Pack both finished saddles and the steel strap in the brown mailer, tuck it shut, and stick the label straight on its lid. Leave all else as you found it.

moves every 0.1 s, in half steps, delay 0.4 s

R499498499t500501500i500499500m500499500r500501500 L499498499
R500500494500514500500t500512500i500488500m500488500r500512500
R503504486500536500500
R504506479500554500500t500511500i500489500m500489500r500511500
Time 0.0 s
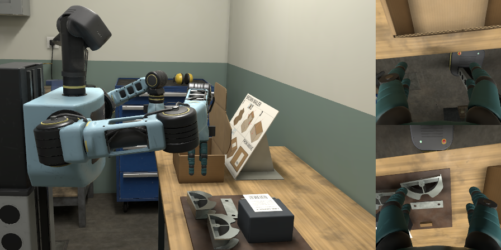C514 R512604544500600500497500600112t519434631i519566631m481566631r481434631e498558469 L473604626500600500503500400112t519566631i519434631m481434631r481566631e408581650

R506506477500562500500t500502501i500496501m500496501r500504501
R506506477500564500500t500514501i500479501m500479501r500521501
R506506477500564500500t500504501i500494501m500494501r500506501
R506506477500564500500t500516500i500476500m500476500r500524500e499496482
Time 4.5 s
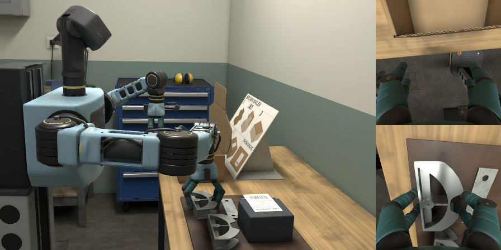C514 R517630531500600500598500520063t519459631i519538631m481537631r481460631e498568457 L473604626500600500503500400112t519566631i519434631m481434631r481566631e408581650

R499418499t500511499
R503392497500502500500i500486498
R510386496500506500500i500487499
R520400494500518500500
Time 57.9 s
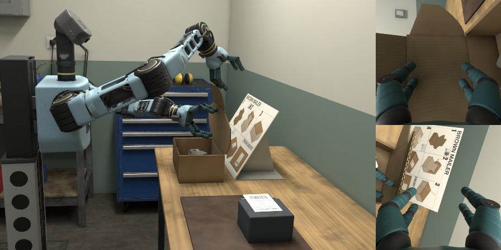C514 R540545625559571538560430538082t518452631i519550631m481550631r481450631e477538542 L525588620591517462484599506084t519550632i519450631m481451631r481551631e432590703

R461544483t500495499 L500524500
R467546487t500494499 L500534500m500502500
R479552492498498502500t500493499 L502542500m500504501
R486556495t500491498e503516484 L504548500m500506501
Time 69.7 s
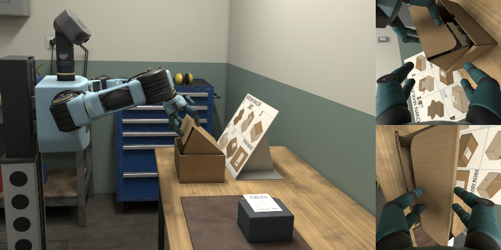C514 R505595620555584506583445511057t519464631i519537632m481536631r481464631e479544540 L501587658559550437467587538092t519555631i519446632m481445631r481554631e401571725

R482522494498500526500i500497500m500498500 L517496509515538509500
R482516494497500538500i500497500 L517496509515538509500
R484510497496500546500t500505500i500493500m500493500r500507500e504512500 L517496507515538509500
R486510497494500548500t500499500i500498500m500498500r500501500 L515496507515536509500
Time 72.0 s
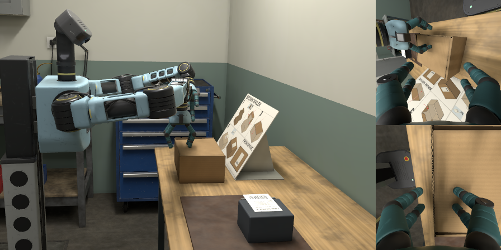C514 R497609618502600500599498512055t519464631i519535632m481536631r481464631e482555543 L507586663511570429487572569092t519555631i519446632m481445631r481554631e427568713

R507466485496506496500t500506500i500493500m500494500r500506500 Lt500494500i500504499m500507500r500494500
R519438465493512491500t500512500i500488500m500488500r500512500 Lt500488500i500511499m500513500r500488500
R538440435487524485500t500512500i500488500r500512500e490460471 Lt500488500r500488500
R552466412484534479500t500512500i500489500m500488500r500512500 Lt500488500i500512500m500512500r500488500
R563490395480540474500t500502500i500497500m500497500r500504500 Lt500497500i500505500m500505500r500496500
R568498389478542472500t500506498i500491498m500490498r500510497 Lt500487499i500521498m500520498r500480498
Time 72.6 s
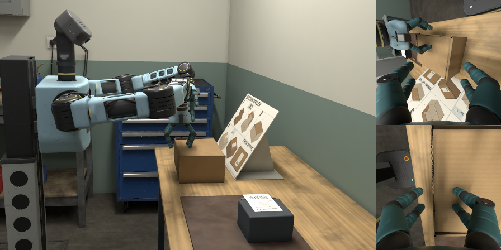C514 R498604616504600498599496509045t519469631i519530631m481532631r481468631e481553542 L507586662511570429487572569084t519550631i519450631m481450631r481550631e428568713

R568498387478542472500t500501500i500499500m500499500r500502500 Lt500496500i500505500m500505500r500495500
R568498389478542472500t500507499i500492498m500492498r500509498e491490463 Lt500487499i500518498m500518498r500482498
R568498389478542472500t500501501i500500501m500499501r500500501e491490469 Lt500502501i500496501m500496501r500504501
R568500389476544470500t500503499i500494499m500494499r500506499e492494473 Lr500504500
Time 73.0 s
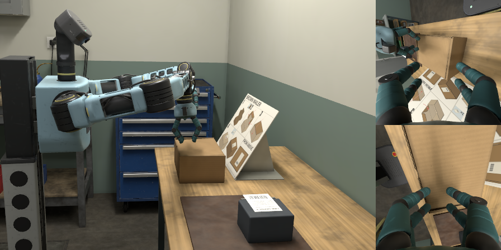C514 R509600600516598486598482489027t519478631i519521631m481523631r481478631e480549534 L507586662511570429487572569062t519539631i519461631m481461631r481539631e428568713

R566504389476544470500t500498500i500502501m500501501r500498501e494500477 Lm500492501
R566508389476544470500t500499501r500498501e497504484 Lt500502500
R564514389475548468500t500498501e501508494 Lr500502500
R564518389473552466500
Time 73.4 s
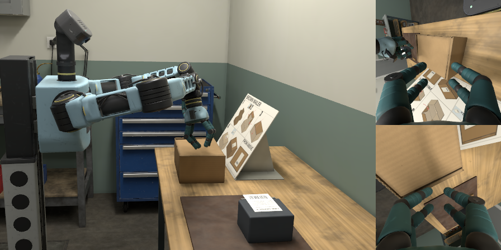C514 R522600580526591469588464468018t519482631i519517630m481518630r481483630e478547527 L507586662511570429487572569049t519534631i519468631m481469631r481532631e427568713

R561524391471554463500
R559526391471554463500
R559530391471554461500
R560530389469554461500e517538538
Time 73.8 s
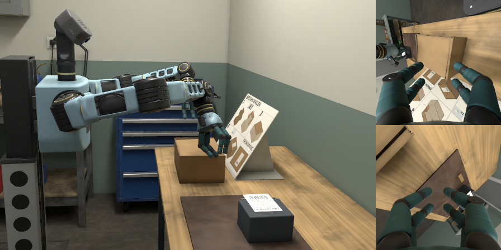C514 R532602563530582451571447453021t519481631i519518631m481518631r481482631e478548524 L507586662511570429487572569055t519536631i519464631m481465631r481535631e427568713

R560532389469554461500e518544550
R557528396471552463500
R538518429480536474500
R517508463
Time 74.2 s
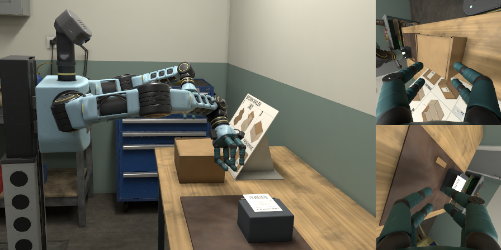C514 R544606544525566429539426445022t519481631i519518631m481519631r481481631e480554528 L507586662511570429487572569055t519536631i519464631m481464631r481536631e427568713

hold
hold
hold
R499518484492500497500
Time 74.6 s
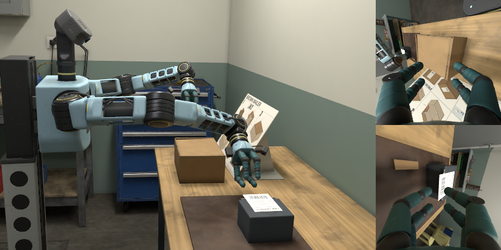C514 R553610528513551415510414450022t519481631i519518631m481519631r481481631e482561536 L507586662511570429487572569055t519536631i519464631m481464631r481536631e427568713

R503536468486500495500
R503536460
R501524460492500497500
R501510464
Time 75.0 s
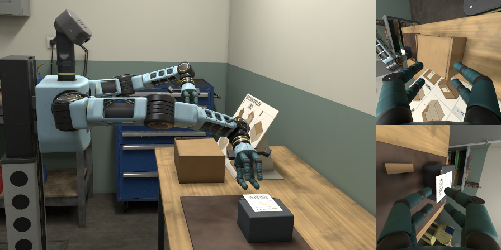C514 R553611526514549414508413452022t519481631i519518631m481519631r481481631e482562536 L507586662511570429487572569055t519536631i519464631m481464631r481536631e427568713

R501504468
R500500478
hold
hold
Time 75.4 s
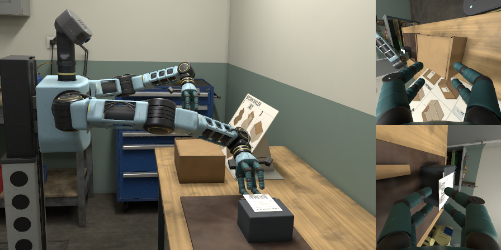C514 R554616520514544411506410457022t519481631i519518631m481519631r481481631e482565534 L507586662511570429487572569055t519536631i519464631m481464631r481536631e427568713

hold
hold
hold
hold
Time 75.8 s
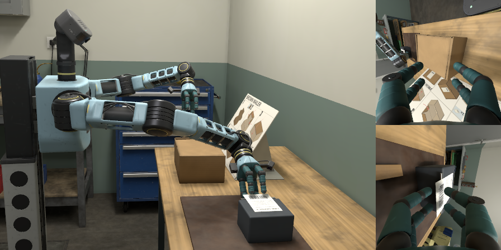C514 R554616517514544411506410457022t519481631i519518631m481519631r481481631e482565533 L507586662511570429487572569055t519536631i519464631m481464631r481536631e427568713

R496498502
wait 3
Rt500505500i500496500m500496500r500505500
hold
Rt500505500m500496500r500505500
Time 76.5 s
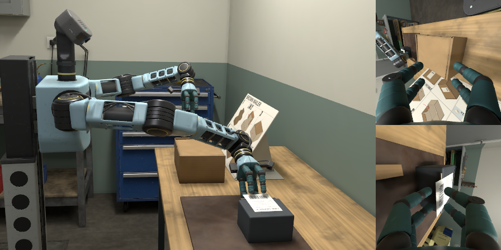C514 R554616517514544411506410457022t519481631i519518631m481519631r481481631e482565533 L507586662511570429487572569055t519536631i519464631m481464631r481536631e427568713

Rt500505500i500496500m500496500r500505500
Rt500505500i500496500m500496500r500505500
Rt500505500m500496500r500505500
Rt500505500i500496500m500496500r500505500
Rt500505500i500496500m500496500r500505500
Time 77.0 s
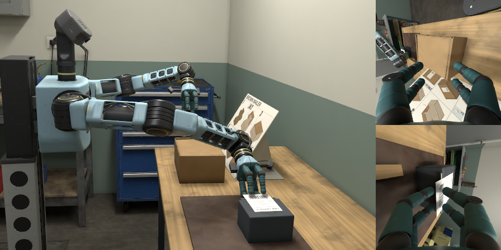C514 R554616517514544411506410457011t519487631i519514631m481514631r481487631e482565533 L507586662511570429487572569055t519536631i519464631m481464631r481536631e427568713

Rt500505500i500496500m500496500r500505500
Ri500496500m500496500
Rt500501499i500499499m500499499r500502499
Rt500504497i500494497m500494497r500506496
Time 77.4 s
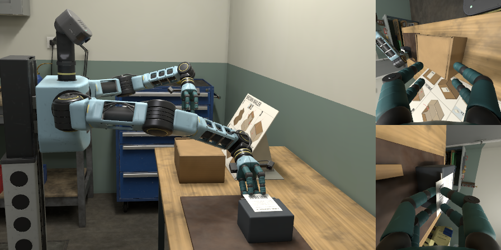C514 R554616517514544411506410457001t519493631i519510631m481510631r481493631e482565533 L507586662511570429487572569055t519536631i519464631m481464631r481536631e427568713

Rt500507496i500490495m500489495r500511494
Rt500509496i500488494m500487494r500513493
Ri500488495
Rt500507497r500511495
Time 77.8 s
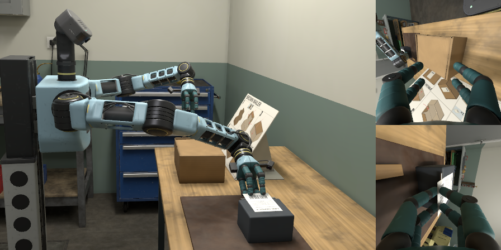C514 R554616517514544411506410457000t519494631i519509631m481510631r481494631e482565533 L507586662511570429487572569055t519536631i519464631m481464631r481536631e427568713

hold
hold
R498484498
R498464496
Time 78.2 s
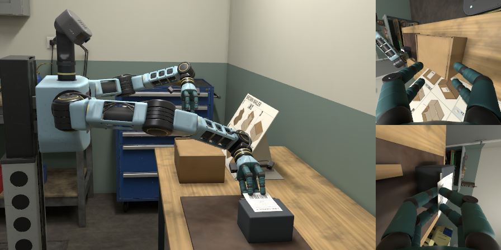C514 R554616517514543411506410457000t519496630i519508630m481509630r481495630e482565533 L507586662511570429487572569055t519536631i519464631m481464631r481536631e427568713

R499442492
R499426492
R499410490e491454487
R497402490500498500500e491448487
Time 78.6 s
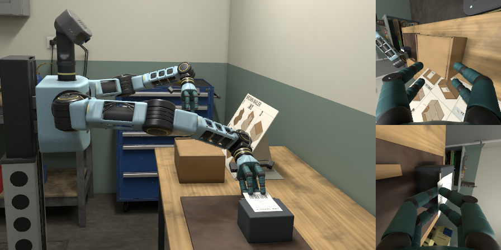C514 R554613517515544411506410457000t519496630i519508630m481508630r481496630e482564532 L507586662511570429487572569055t519536631i519464631m481464631r481536631e427568713

R490402505500492500500
R479414530500482500500
R464440569500468502500
R451468602502454504500
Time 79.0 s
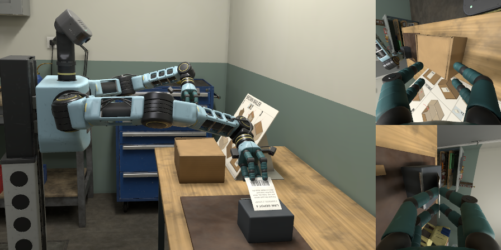C514 R555597515515544412507410457000t519496630i519508630m481508630r481496630e481556529 L507586662511570429487572569055t519536631i519464631m481464631r481536631e427568713

R441490624502446504500e482464478
R439498631502442504500
R436500635502442504500
R438502635503442506500
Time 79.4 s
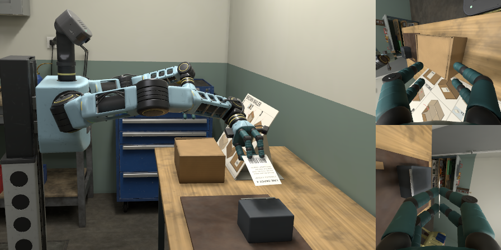C514 R549588528534545417517411459000t519496630i519508630m481508630r481496630e477547522 L507586662511570429487572569055t519536631i519464631m481464631r481536631e427568713

R438500635503442506500e499482516
R441502633504442504500e500480524 L500500496
R441500633504440504500e502480528 L516504475500500496500
R441502633504440504500e503486530 L536508455501500492500
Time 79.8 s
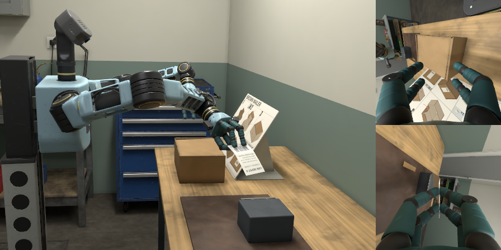C514 R539588552560546434533411467000t519496630i519508630m481508630r481496630e475543521 L507586662511570429487572569055t519536631i519464631m481464631r481536631e428568713

R441502633503440506500e505488535 L551512438501502490500
R441502633503440506500e505490537 L558514431501502490500
R441500633504440504500e507492539 L558514431501500490500
R440500635504440504500e507494539 L556514430501500488500
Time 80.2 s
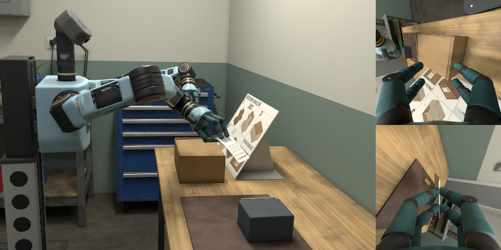C514 R529588576578549460544413480000t519496630i519508630m481508630r481496630e475539525 L511587658512570429489572569055t519536631i519464631m481464631r481536631e430568711

R440500635504438504500e505494541 L556512430501498488500
R445502628504442504500 L552512434501498488500
R460500589504458504500 L538508453
hold
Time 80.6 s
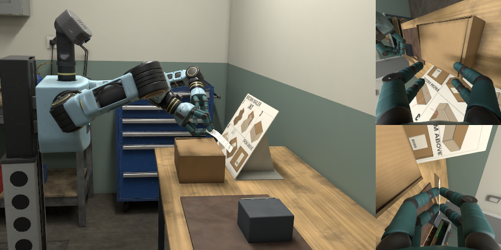C514 R519588600585551490551414496000t519496630i519508630m481508630r481496630e475537532 L521590646515569429494572569055t519536631i519464631m481464631r481536631e439568702

R491500513
hold
hold
Ri500488494
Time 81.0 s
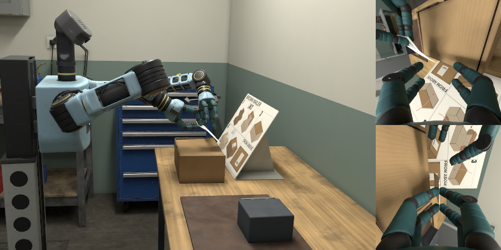C514 R513588614584553509552415506000t519496630i519508630m481508630r481496630e476537537 L528591639518569430497572569055t519536631i519464631m481464631r481536631e444568694

hold
R500500500
L498498500
hold
R498500498
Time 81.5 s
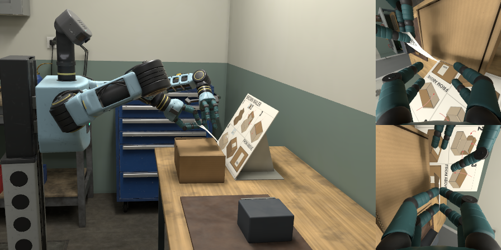C514 R512588615584553510553415507000t519496630i519508630m481508630r481496630e476537537 L528591639518569430497572569055t519536631i519464631m481464631r481536631e444568695

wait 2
R500510500 L499504484500502500500
R500522500500502498500 L503508468500504500500
R496534500 L503508460
R488540497 L504504458
R480542496 L502502456
R474540496e505510514 L500502450
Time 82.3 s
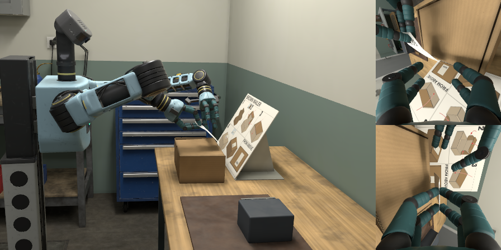C514 R513590615584553510553415506000t519496630i519508630m481508630r481496630e476538537 L528592637518569429497572569055t519536631i519464631m481464631r481536631e445569693

R474540498 L501506438
R478540496 L504512430
R486534497500500502500 L504522428e519500459
R494528498 L503530436
